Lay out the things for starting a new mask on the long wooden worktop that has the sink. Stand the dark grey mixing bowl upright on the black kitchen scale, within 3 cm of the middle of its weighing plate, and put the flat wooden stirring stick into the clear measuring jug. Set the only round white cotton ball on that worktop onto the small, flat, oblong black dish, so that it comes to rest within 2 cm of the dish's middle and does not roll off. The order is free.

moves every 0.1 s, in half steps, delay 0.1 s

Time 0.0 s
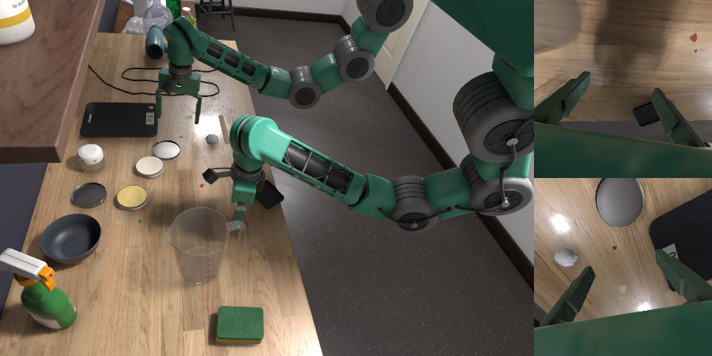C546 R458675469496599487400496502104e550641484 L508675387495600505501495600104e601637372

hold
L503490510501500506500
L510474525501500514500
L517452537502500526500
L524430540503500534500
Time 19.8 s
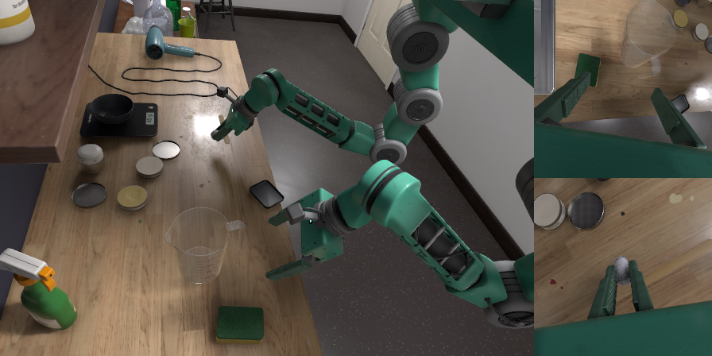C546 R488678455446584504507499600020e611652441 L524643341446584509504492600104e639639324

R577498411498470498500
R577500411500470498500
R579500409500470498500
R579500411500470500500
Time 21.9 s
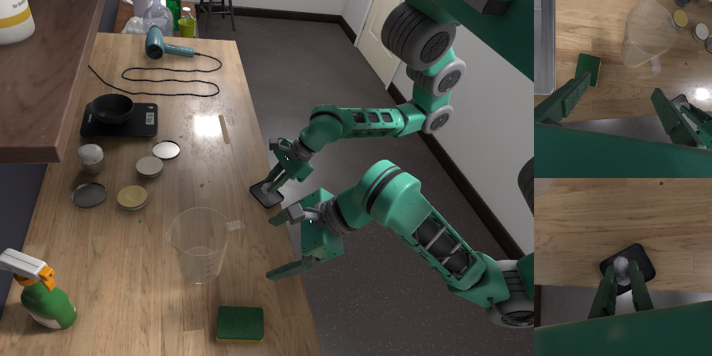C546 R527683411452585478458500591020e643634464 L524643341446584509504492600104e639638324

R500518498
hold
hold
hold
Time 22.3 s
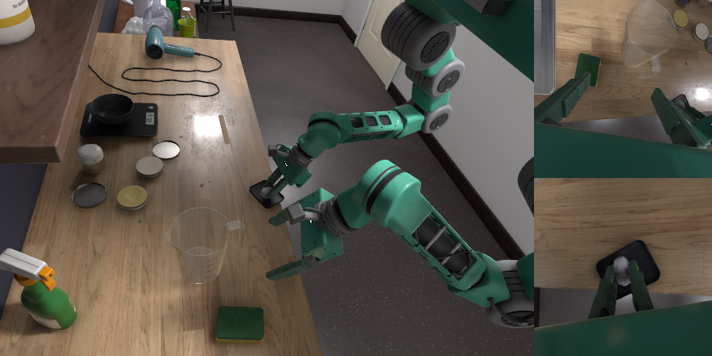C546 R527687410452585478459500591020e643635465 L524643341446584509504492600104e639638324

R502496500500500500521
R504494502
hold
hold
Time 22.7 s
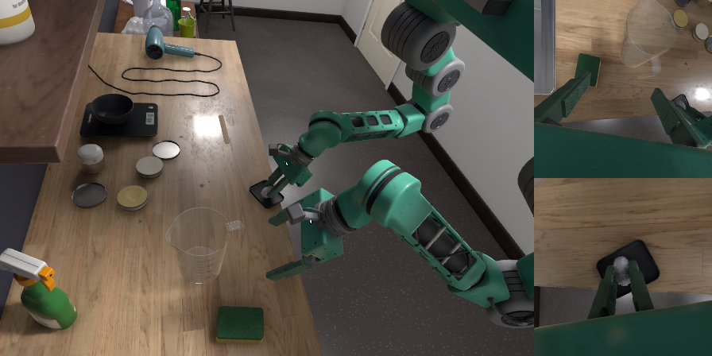C546 R527686411452585478459500591022e643634465 L524643341446584509504492600104e639638324

hold
hold
hold
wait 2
R506476501500502500500 L512494499500500502500e510506499
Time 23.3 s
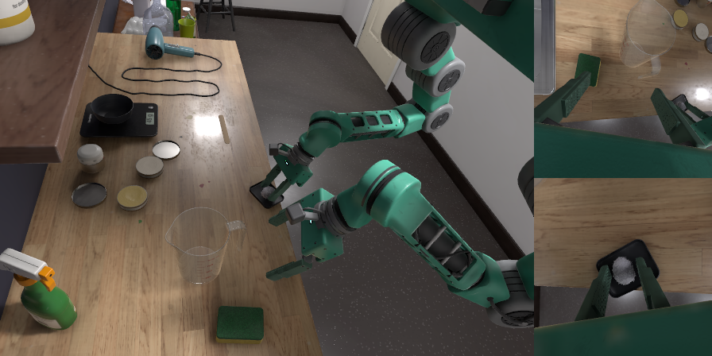C546 R527686411452585478459500591041e643634465 L524643341446584509504492600104e639638324

R511454507500506500500e503498506 L522488496500500504500e518512496
R508444519500522500500e502486520 L526486496500500504500e524510496
R495452533500540502500 L522486496500500504500e520504496
R478466548500552502500 Le514500497
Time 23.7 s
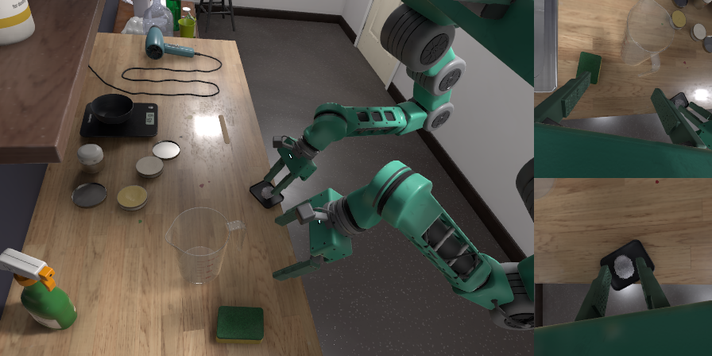C546 R529679412451585481464500593041e644633467 L528642341444583509504492600104e642640324

R465486559500556500500 L506500499
R457494566500558500500 L500498500
R456500568502558500500
R458502568502558500500
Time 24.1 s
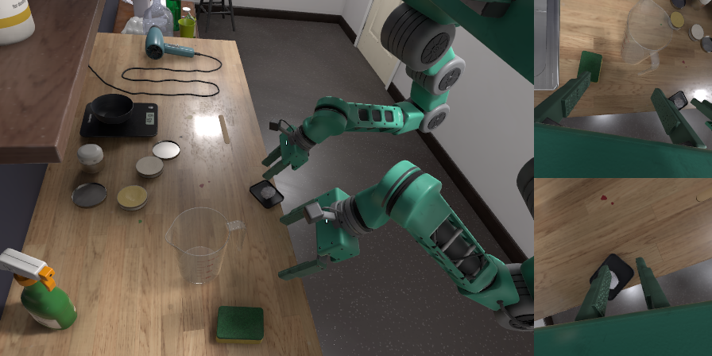C546 R523675423447585500500501600041e641636465 L529640340443582509504492600104e644640323

R458502568502558502500
R458502568500558502500
R460504568502556500500
R459504566502556500500
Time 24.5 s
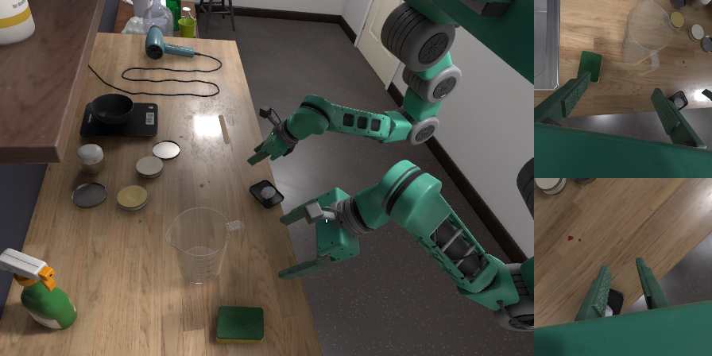C546 R515675437450584521539501592041e632642457 L529640340444582509504492600104e644640323

R459504566502558500500
R461502564502558500500
R463502563502556500500
R465502561502554500500
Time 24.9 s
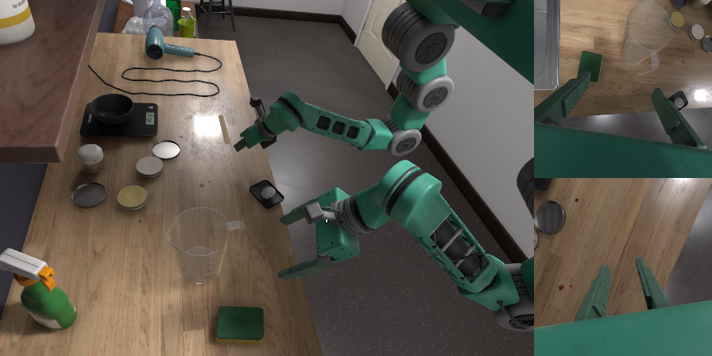C546 R507676450462584539572500570041e619648449 L529640340443582509504492600104e644640323

R467502557500552500500
R470500551500546500500
R476500542502540500500
R483502534502530500500
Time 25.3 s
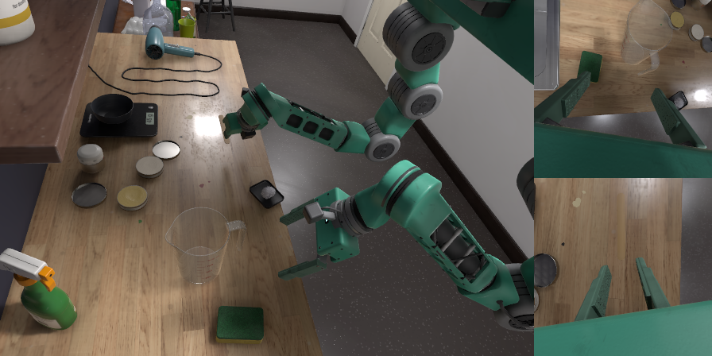C546 R500676461478584550592500540041e603651444 L529640340443582509504492600104e644640323

R486500523500522500500
R493500513500512500500
hold
R502502500
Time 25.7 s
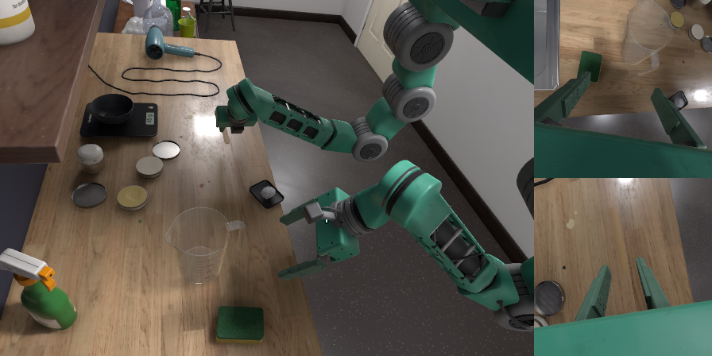C546 R497676466487584553597500524041e595651443 L529640340444582509504492600104e644640323

hold
hold
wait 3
L500502502
hold
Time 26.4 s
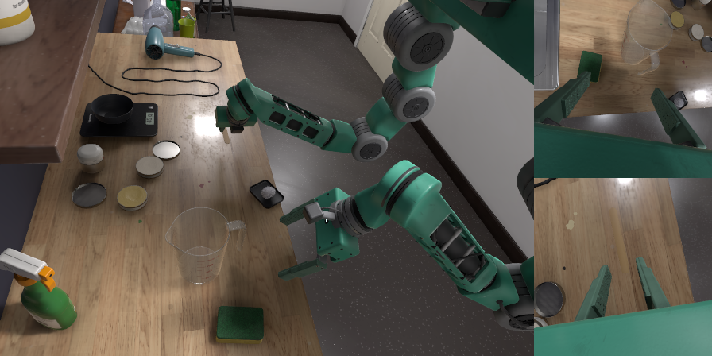C546 R497676466487584553597500524041e596651443 L529640340444582509504492600104e644640323

L500500500
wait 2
R496522502
R493542507
R493554509
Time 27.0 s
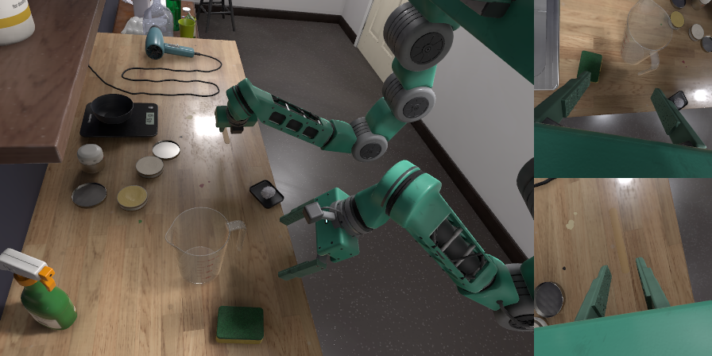C546 R497677466487584553597500524041e596651443 L529641341444582509504492600104e644640323

R493548509
R497538508
R499526506
R498512504
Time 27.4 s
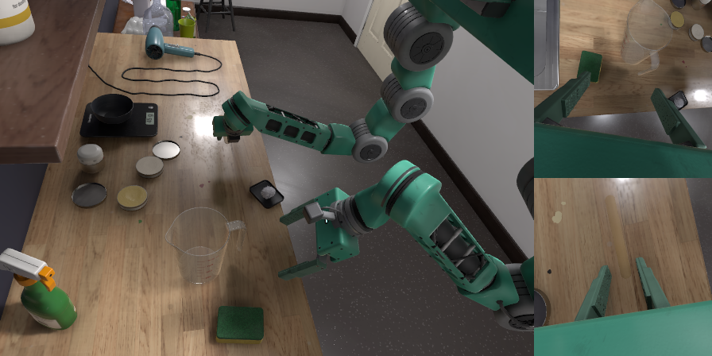C546 R496687468487584553597500524041e597652443 L529641341444582509504492600104e644640323

R500506500
hold
hold
R500506502500500500460
R500510504
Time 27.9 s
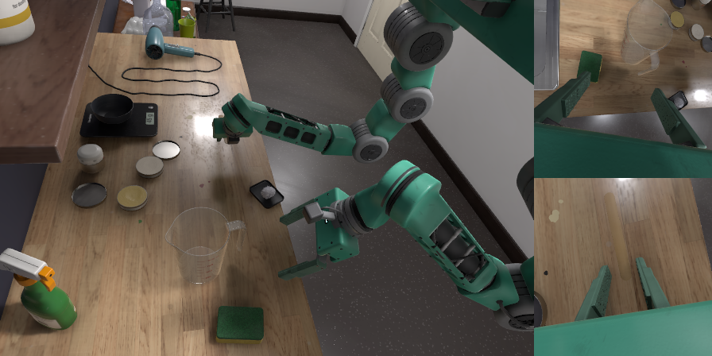C546 R496688469487584553597500524041e597652443 L529641341444582509504492600104e644640323

hold
hold
hold
hold
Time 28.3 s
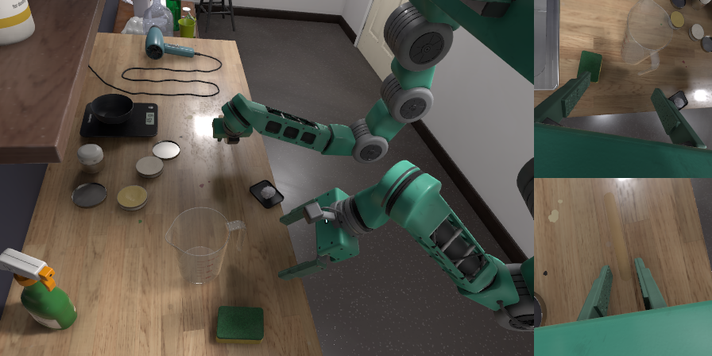C546 R496689469487584553597500524032e597652443 L529641341444582509504492600104e644640323

R504506504
hold
hold
hold
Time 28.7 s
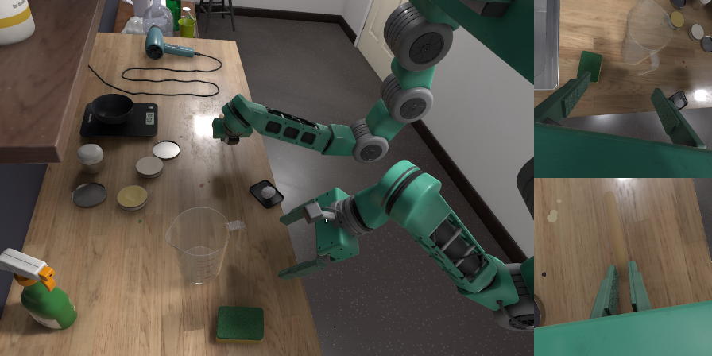C546 R496689469487584553597500524017e597652443 L529641341444582509504492600104e644640323

R500480500
R500452500500502502500
R496418494497506512500
R493404485492510523500
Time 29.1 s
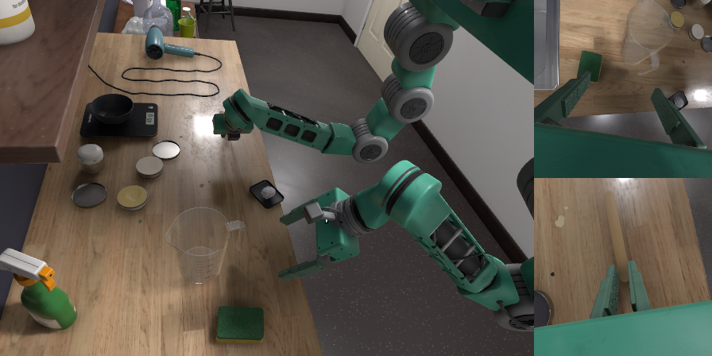C546 R496683469486583553597501523016e597652443 L529641341444582509504492600104e644640323

R491394471489512531500
R489392461487512533500
R488392453485512531500
R488394451480512530500
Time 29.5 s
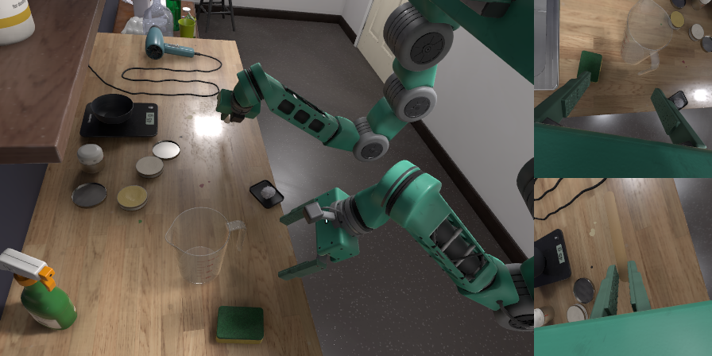C546 R494662463472583548596523515016e596650443 L529641341444582509504492600104e644640323

R488394451478512530500
R490394451476512528500
R489394447474512526500
R489398443472512524500
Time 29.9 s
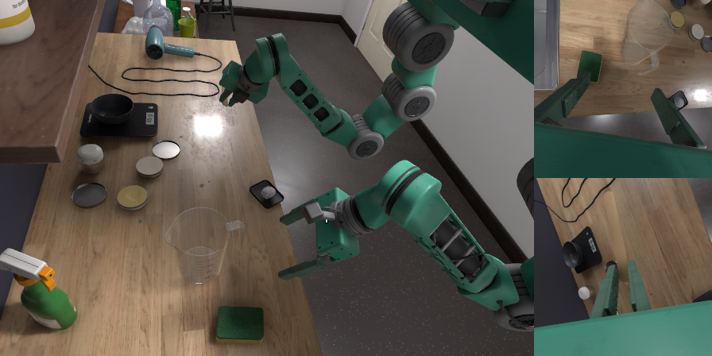C546 R492641453459583538590544501016e591648442 L529641341444582509504492600104e644640323

R488402435470512521500
R488408427469512519500e459458485 Le500502500
R487418415467512517500
R488430407467512515500
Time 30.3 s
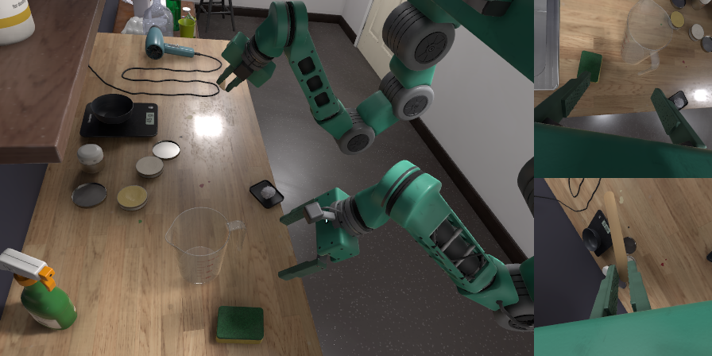C546 R489621439450583526582555484016e581642439 L529640341443582509504492600104e644640323

R487444395465512513500
R488456389463510511500
R488472383463510509500
R488486383462510505500
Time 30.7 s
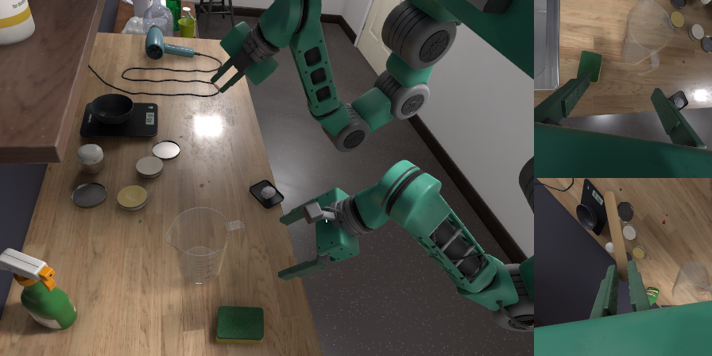C546 R487611418444582510575555463016e574636434 L529641341444582509504492600104e644640323

R490496378462510501500
R490502378462510499500
R490508378462510497500
R490510378463510495500
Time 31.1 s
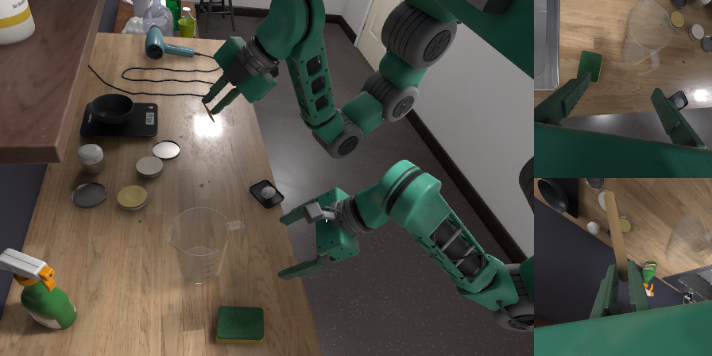C546 R485610394443582493571544445016e567636426 L529641341444582509504492600104e644640323

R492514380463510491500
R492516382463510489500
R492520386465510487500
R493520394469510487500
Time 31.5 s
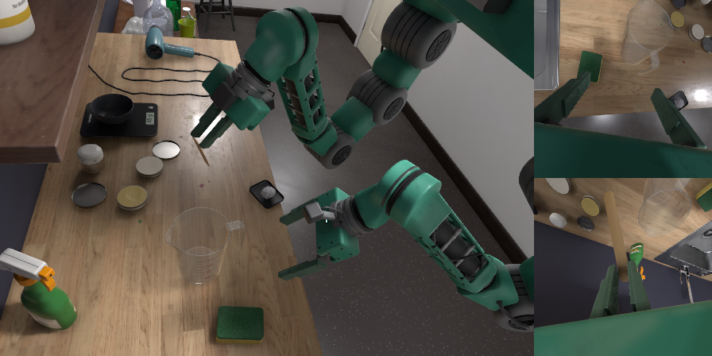C546 R483613370447582477568524431016e561638418 L529641341444582509504492600104e644640323

R494520406473508486500
R496520424477506488500
R497518440481506490500
R498514456487504493500
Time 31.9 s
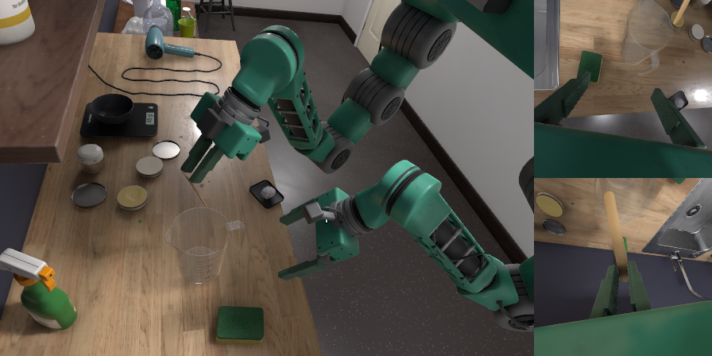C546 R482617352453581465565505424016e559637413 L529641341444582509504492600104e644640323

R498508476494502497500
hold
hold
R500502500
hold
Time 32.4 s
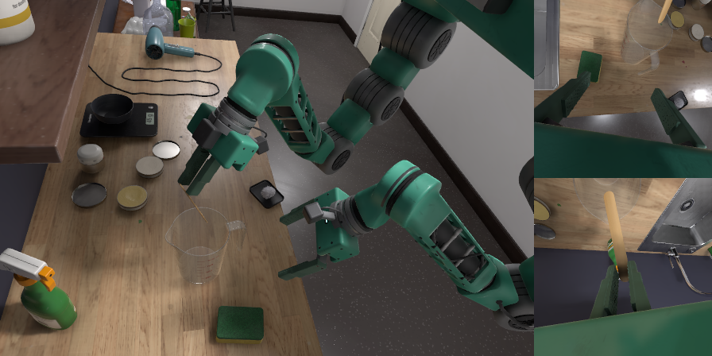C546 R482618348455581463564500423016e559637412 L529641341444582509504492600104e644640323

R500512500
R502532502
R504558504
R506578505
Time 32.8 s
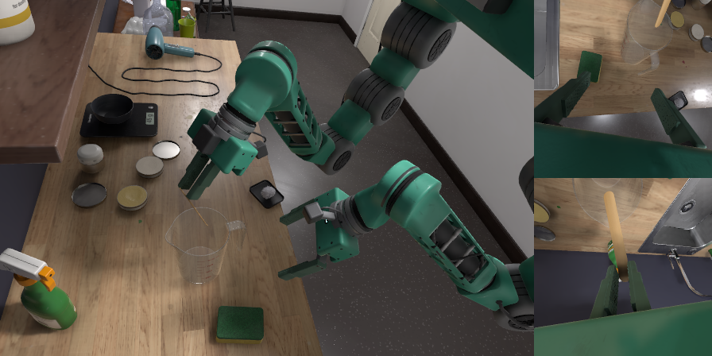C546 R482622348455581463564500423016e560638413 L529641341444582509504492600104e644640323

R507592507
R507596507
R506592505
R506586505498500500500
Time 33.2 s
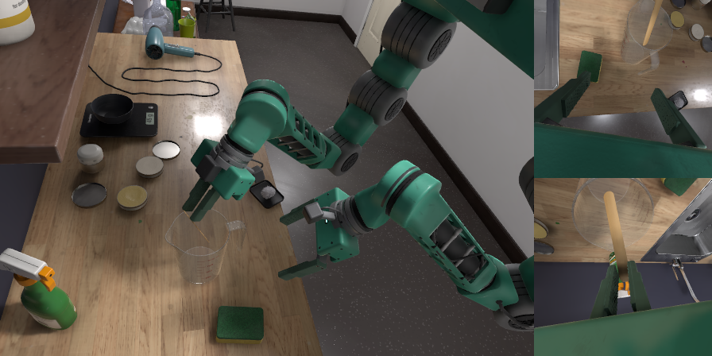C546 R483640349455581463564500423016e569645420 L529641341444582509504492600104e644640323

R506578505
R504566506
R504552502
R502538502
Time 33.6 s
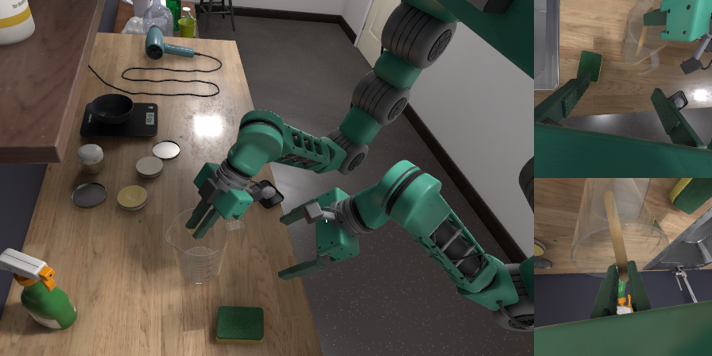C546 R484655350455581462564500423016e576650426 L529641341444582509504492600104e644640323

R502526502
hold
hold
hold
R502504500502500500515
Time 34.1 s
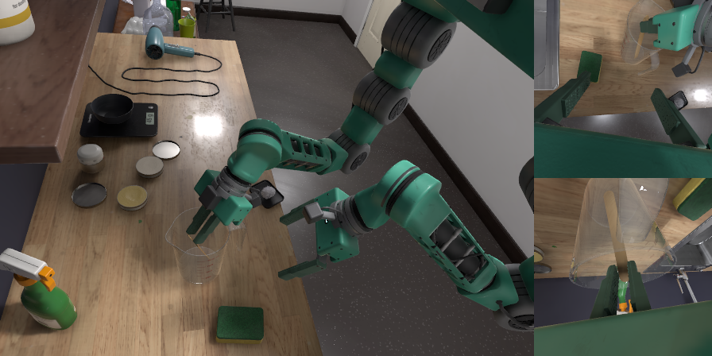C546 R484659350455581462564500423016e578651428 L529641340444582509504492600104e644640323

hold
hold
hold
hold
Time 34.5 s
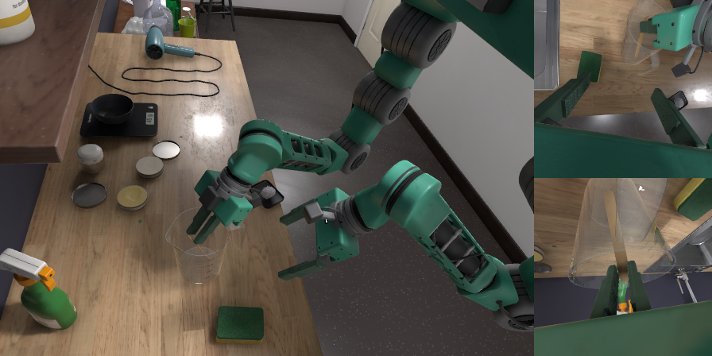C546 R485659350455581463564500423018e578651428 L529641341444582509504492600104e644640323

R500498500
hold
hold
hold
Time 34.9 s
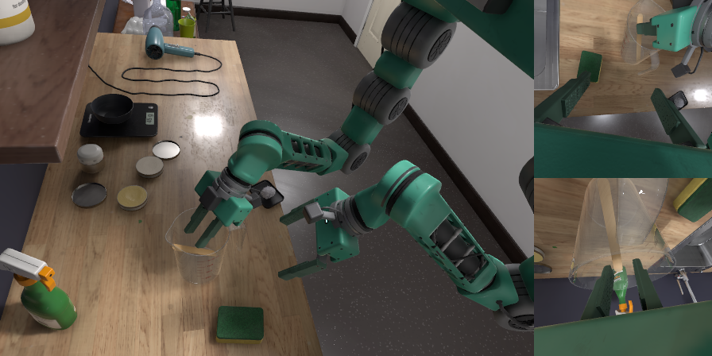C546 R485659350455581463564500423031e578651428 L529641341444582509504492600104e644640323

hold
R504480504
R511456509
R517430515
R524418520
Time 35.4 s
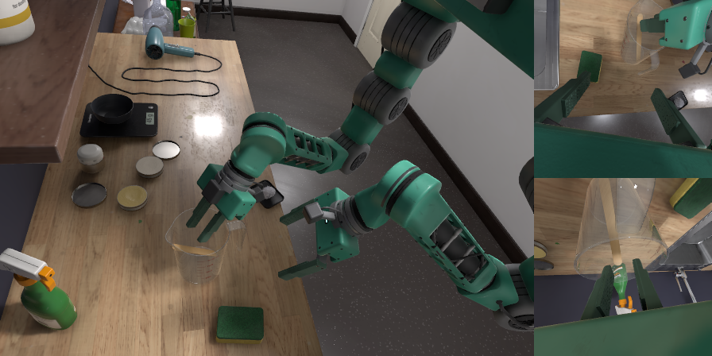C546 R486654351455581463564500423031e578650427 L529641341444582509504492600104e644640323

R530412526
R535420531
R537432531
R537446529
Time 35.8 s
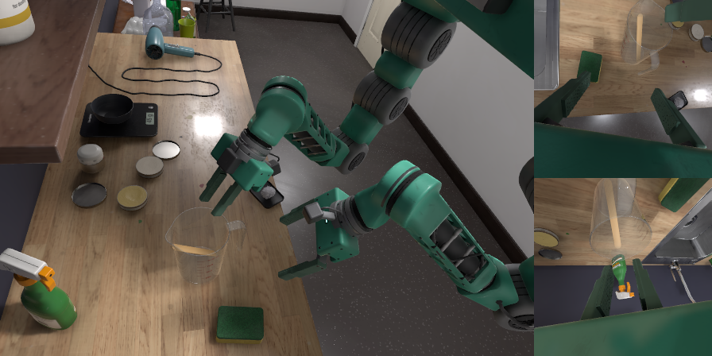C546 R492637357454581462564500423031e576649426 L529641341444582509504492600104e644640323

R530460524
R524470518
R511484511
R504494504
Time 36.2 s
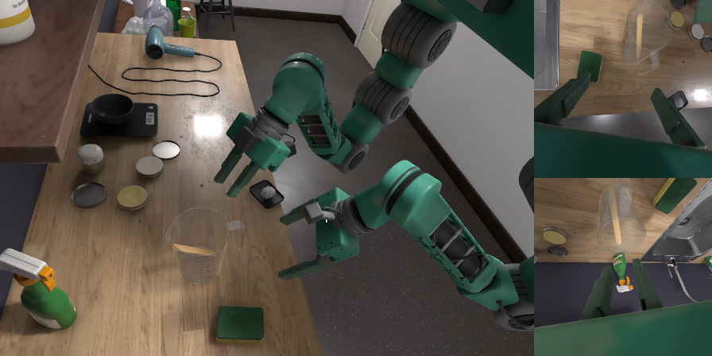C546 R498629361454581463564500423031e576648426 L529641341444582509504492600104e644640323

hold
hold
hold
hold
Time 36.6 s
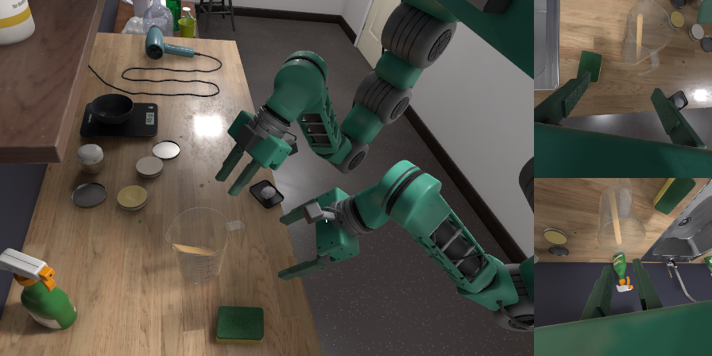C546 R498629361455581463564500423031e575648425 L529641341444582509504492600104e644640323

hold
hold
hold
hold
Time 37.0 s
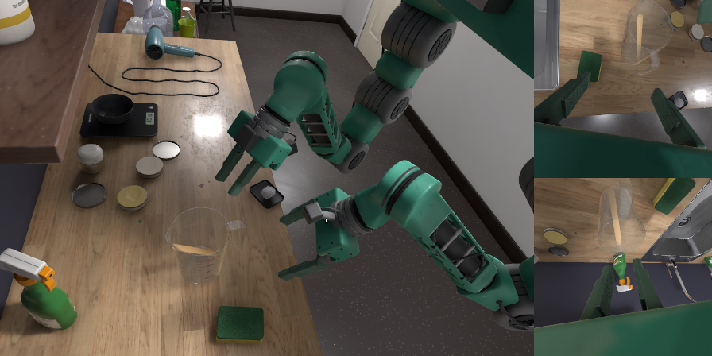C546 R498629361455581463564500423031e575648425 L529641341444582509504492600104e644640323

done
